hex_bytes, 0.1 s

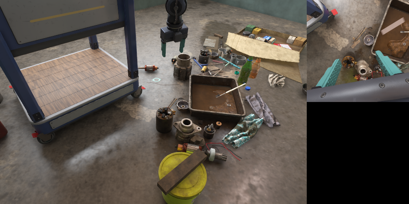R 92 424 843, 1 99 14, 93 -6 37, 80. Camera 809, 0 66 75, 100 0 0

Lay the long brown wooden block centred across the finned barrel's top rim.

70877281084985A6DF45D
